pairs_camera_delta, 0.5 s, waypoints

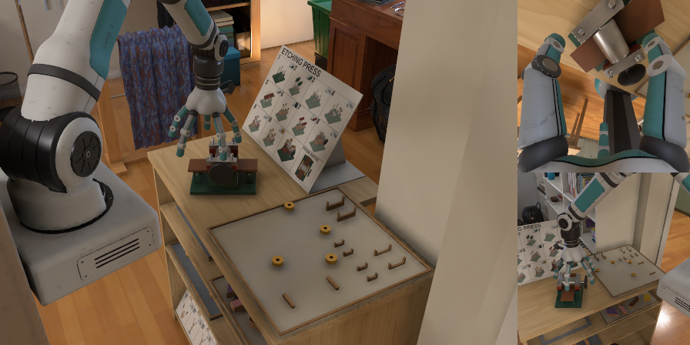R -140 -83 1356, -10 86 50, 1 50 -87, 158, tips 0 -91 146, 86 -28 146, 53 72 147, -53 73 146, -86 -28 146. Base. Camera 842, -1 -83 -55

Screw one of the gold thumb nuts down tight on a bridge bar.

position x=+45 y=+22 z=-19 rotation rx=+1.6 ry=-12.1 rz=-8.0 grip=-24 thumb thumb_x=+0 thumb_y=+17 thumb_z=+0 index index_x=-16 index_y=+5 index_z=+0 middle middle_x=-9 middle_y=-12 middle_z=+0 ring ring_x=+9 ring_y=-13 ring_z=+0 little little_x=+16 little_y=+5 little_z=+0
